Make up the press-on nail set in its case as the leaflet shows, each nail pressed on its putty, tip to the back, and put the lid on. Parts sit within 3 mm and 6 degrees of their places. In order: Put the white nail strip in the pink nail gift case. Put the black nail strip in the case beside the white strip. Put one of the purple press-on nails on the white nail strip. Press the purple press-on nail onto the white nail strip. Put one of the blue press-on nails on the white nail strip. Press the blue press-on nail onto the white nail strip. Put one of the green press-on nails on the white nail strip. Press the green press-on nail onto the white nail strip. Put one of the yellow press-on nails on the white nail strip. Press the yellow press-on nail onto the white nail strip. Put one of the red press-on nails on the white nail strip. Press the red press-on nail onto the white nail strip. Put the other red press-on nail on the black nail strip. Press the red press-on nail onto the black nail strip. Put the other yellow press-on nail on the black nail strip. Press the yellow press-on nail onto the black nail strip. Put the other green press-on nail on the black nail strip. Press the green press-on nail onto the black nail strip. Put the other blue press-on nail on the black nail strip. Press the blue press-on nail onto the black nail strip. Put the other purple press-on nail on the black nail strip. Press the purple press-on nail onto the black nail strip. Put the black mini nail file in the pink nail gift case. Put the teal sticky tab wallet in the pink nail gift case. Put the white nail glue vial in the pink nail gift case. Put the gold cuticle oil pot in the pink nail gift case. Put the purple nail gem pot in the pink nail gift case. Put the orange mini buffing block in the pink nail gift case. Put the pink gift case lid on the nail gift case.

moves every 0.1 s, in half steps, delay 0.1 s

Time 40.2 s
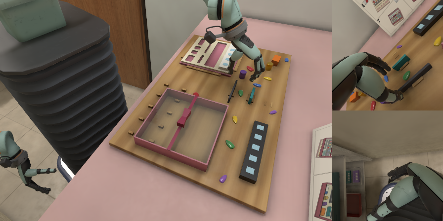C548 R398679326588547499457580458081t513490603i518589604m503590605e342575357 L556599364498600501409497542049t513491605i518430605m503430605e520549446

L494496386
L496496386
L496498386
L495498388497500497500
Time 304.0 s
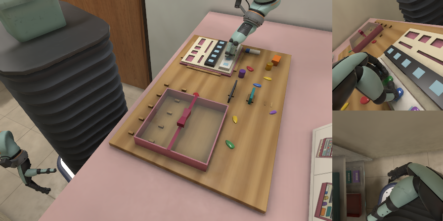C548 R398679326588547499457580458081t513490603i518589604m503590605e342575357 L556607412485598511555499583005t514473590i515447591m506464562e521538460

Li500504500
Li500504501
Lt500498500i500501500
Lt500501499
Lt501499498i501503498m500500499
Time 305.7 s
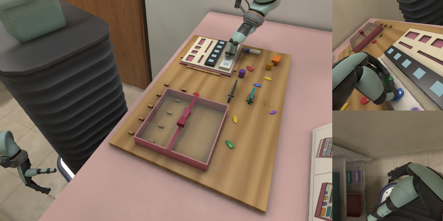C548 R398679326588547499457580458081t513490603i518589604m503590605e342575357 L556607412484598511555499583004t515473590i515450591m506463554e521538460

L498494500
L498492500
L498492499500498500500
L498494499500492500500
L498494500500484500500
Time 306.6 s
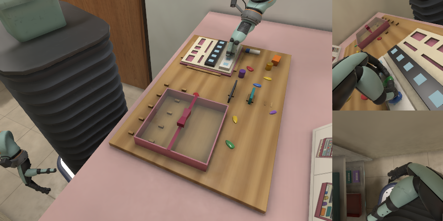C548 R398679326588547499457580458081t513490603i518589604m503590605e342575357 L555607412483598509543499590004t515473590i515450591m506463553e520537465

hold
L498500499
hold
hold
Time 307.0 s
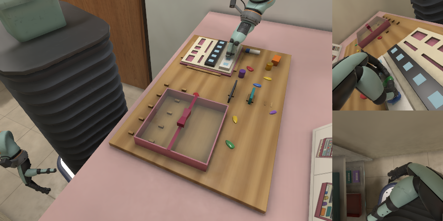C548 R398679326588547499457580458081t513490603i518589604m503590605e342575357 L555607412483598509542499591004t515473590i515450591m506463553e520537465

Lt500495498i501505498
Lt500498499i500502499
Lt500501500i500499500
Lt500502500i500498500
Lt500503500i500497500
Lt500503500i500497500
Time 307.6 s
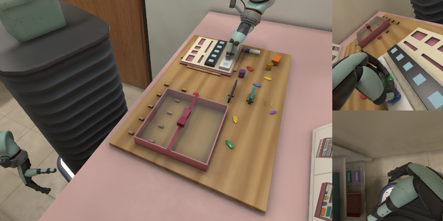C548 R398679326588547499457580458081t513490603i518589604m503590605e342575357 L555607412483598509542499591006t515474590i515449591m506463553e520537465

Lt500504501i500497500
Lt500504500
Lt500504500
hold
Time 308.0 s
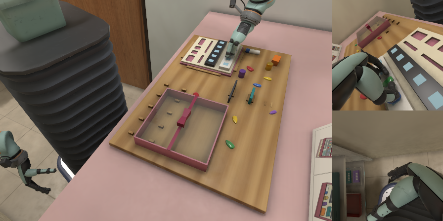C548 R398679326588547499457580458081t513490603i518589604m503590605e342575357 L555607412483598509542499591011t515478590i515446591m506463553e520537465

L498496500
L498488500
L500480498e503482505
L501478496t499498500i499499500m500501503
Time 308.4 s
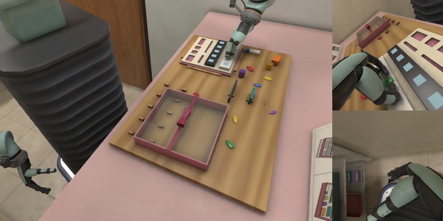C548 R398679326588547499457580458081t513490603i518589604m503590605e342575357 L555606412483598509542499591013t515480590i515446591m506463553e520535465

L502480489498500500500m500500505
L505486485t500498500m500500505
L506494480498500500500i500499500m500500505
L508498480496500501500t500499500m500500504
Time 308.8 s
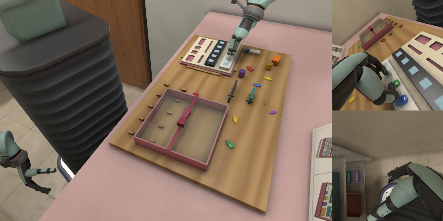C548 R398679326588547499457580458081t513490603i518589604m503590605e342575357 L556603409482598508542501591011t514478590i514445591m506463559e521535464

L508496480m500500503
hold
L499496496
hold
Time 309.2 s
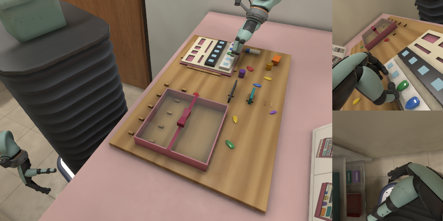C548 R398679326588547499457580458081t513490603i518589604m503590605e342575357 L558603407482598506542502591011t514477590i515444591m506463562e522536461

hold
L492502502m500500501
L487506505
L483506506500500502500
L485506506
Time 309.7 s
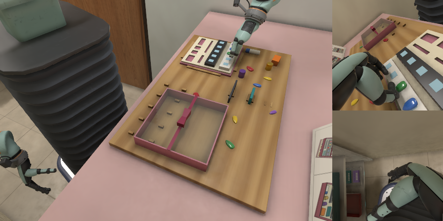C548 R398679326588547499457580458081t513490603i518589604m503590605e342575357 L555605408482598506542502591011t514477590i515444592m506463562e521536463

L490508502
L496508501
L498508500
L498508499
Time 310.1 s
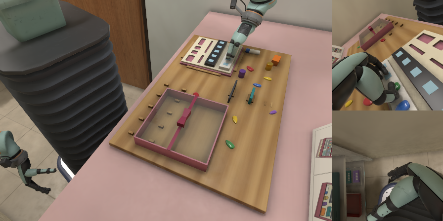C548 R398679326588547499457580458081t513490603i518589604m503590605e342575357 L555606408481598506542502591010t515476590i515444592m506463563e520537463

L498508499
Lt500501502
hold
hold
L498490499t499502503
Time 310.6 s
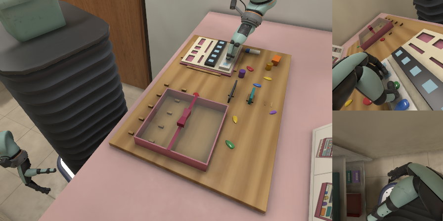C548 R398679326588547499457580458081t513490603i518589604m503590605e342575357 L555607408482598507542502591010t515476589i515444592m506463563e520537463

L496474499
L498464499
L498466500t500499500
L498480500t500499499
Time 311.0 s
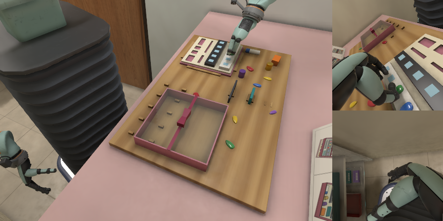C548 R398679326588547499457580458081t513490603i518589604m503590605e342575357 L554601408482598506542502591011t514477591i515444592m506463563e521534465

hold
L498496499
hold
hold
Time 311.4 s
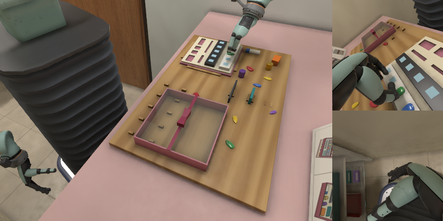C548 R398679326588547499457580458081t513490603i518589604m503590605e342575357 L554601408481598506542502591011t514477591i515444592m506463563e521534465

Lt500502503i499497505
Lt501511511i498487512
Lt501522514i498475513
Lt500527510i500475507
Lt499522503i501482500
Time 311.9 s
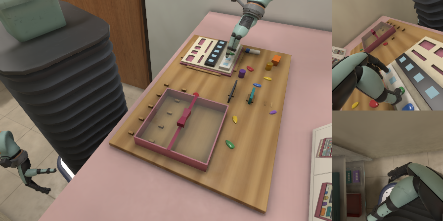C548 R398679326588547499457580458081t513490603i518589604m503590605e342575357 L554601408481598506542502591049t515502605i512416605m506463563e521534465

Lt498512499i501492498
Lt498506498
Lt499503499
L500496498500498500500t500497501i500503501
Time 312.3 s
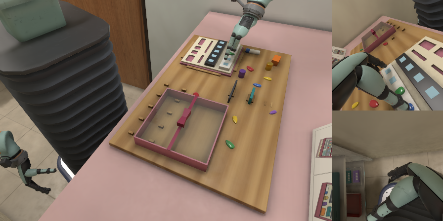C548 R398679326588547499457580458081t513490603i518589604m503590605e342575357 L554601408481598506542502591059t513510603i513413605m506463563e521534465

L503492495500486498500t500494501i500505501
L507488494500472498500i500505500
L510490491499458496500t500495500i500504500
L514494489499448496500t500496500i500503500
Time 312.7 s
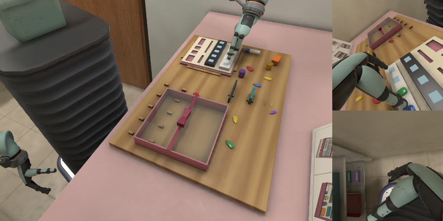C548 R398679326588547499457580458081t513490603i518589604m503590605e342575357 L557599407482598502518502598049t513503605i513420605m506463563e519532469

L515496486499440496500t500495500i500505500
L515496484499436496500t500495500e487472532
L515496484499438496500t500495500i500504500
L515496484501440496500t500495500i500504500
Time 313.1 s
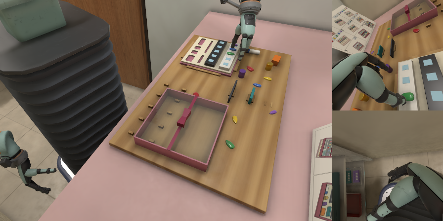C548 R398679326588547499457580458081t513490603i518589604m503590605e342575357 L560599404485599495478501597041t513498605i513425606m506463563e517527475

L511496487501446496500t500496500i500504500
L510496490501456496500t500496500i500504500
L508496490501466496500t500496500i500504500
L506496492501472498500t500496500i500504500
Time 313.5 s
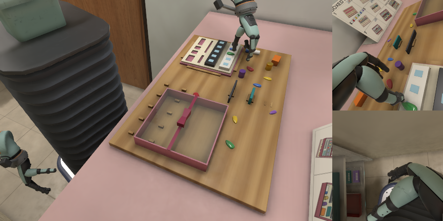C548 R398679326588547499457580458081t513490603i518589604m503590605e342575357 L563599401490599492446501584034t513493605i513430606m506463563e518520475

L504496493500474498500t500497500i500504500
L504496493500474498500t500496500i500505500
L504496493502474500500t500496500i500505500
L506496492502472500500t500496500i500505500
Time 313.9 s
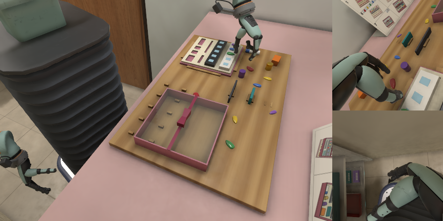C548 R398679326588547499457580458081t513490603i518589604m503590605e342575357 L564599400492599491429501570026t513488605i513436606m506463563e518520475

L508498492501468498500t500496500i500505500
L508498490501464498500t500496500i500506500
L509496488504458499500t500496500i500506500
L513496487504450499500t500496500i500506500
